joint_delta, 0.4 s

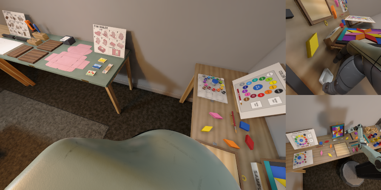R joints 97 42 63 45 -96 -115, 146 -676 66, 14 -42 -90, 95 30 1, 46, tips 20 11 149, 20 100 150, 8 53 90, -13 48 80. Torso joints 576. Base. Camera 92 36 765, 49 29 -82, 51 -86 0

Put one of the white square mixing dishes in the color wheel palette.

R487535390499580449501t500500500i500500500m500500500r500500500 B500500500
